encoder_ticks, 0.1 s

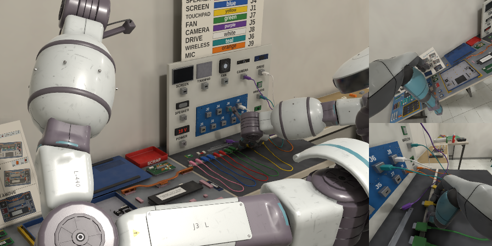R joints 109 46 -97 79 35 -79 153, 940 -446 4, 58 -2 -81, -7 -100 -2, 1, tips 24 42 132, 27 74 135, 9 54 81. L joints 129 77 -55 110 86 -98 30, 609 461 482, 0 0 -100, -100 0 0, 119, tips 21 14 152, 30 -130 154, 6 -130 154. Torso joints 380. Base. Camera -397 959 887, 72 -58 -38, -63 -78 1
3294,2571,946,2944,2449,1150,3792,1,24,42,132,27,74,135,9,54,81,3517,2929,1419,3298,3030,935,2393,119,21,14,152,30,-130,154,6,-130,154,380,0,0,2048

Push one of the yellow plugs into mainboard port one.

3294,2572,947,2945,2449,1149,3791,0,26,53,127,29,63,130,9,56,79,3517,2929,1419,3298,3030,935,2393,119,21,14,152,30,-130,154,6,-130,154,380,0,0,2048
